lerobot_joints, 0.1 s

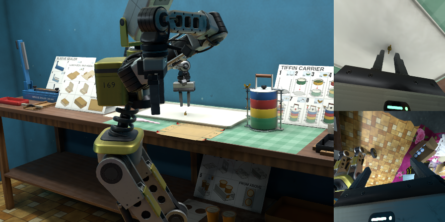R joints 118 12 69 103 60 96 57, 160 -554 1116, 0 0 -100, 0 -100 0, 110. L joints 90 118 -106 93 -90 73 -125, 169 629 846, 0 0 -100, -99 17 0, 28. Torso joints 388. Base. Camera 279 -1590 1349, -9 97 -23, 100 8 -5
{"right_j1.pos": 118.2, "right_j2.pos": 12.4, "right_j3.pos": 68.9, "right_j4.pos": 103.4, "right_j5.pos": 59.8, "right_j6.pos": 96.3, "right_j7.pos": 57.4, "right_grip.pos": 100, "left_j1.pos": 89.7, "left_j2.pos": 118.0, "left_j3.pos": -106.2, "left_j4.pos": 92.7, "left_j5.pos": -90.4, "left_j6.pos": 73.4, "left_j7.pos": -125.0, "left_grip.pos": 25, "t1.pos": 387.6, "forward.pos": 0.0, "left.pos": 0.0, "turn_left.pos": 0.0}

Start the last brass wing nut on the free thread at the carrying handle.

{"right_j1.pos": 118.2, "right_j2.pos": 12.3, "right_j3.pos": 68.9, "right_j4.pos": 103.4, "right_j5.pos": 59.7, "right_j6.pos": 96.3, "right_j7.pos": 57.4, "right_grip.pos": 100, "left_j1.pos": 89.7, "left_j2.pos": 117.6, "left_j3.pos": -107.6, "left_j4.pos": 92.2, "left_j5.pos": -90.3, "left_j6.pos": 72.1, "left_j7.pos": -125.1, "left_grip.pos": 25, "t1.pos": 387.5, "forward.pos": 0.0, "left.pos": 0.0, "turn_left.pos": 0.0}
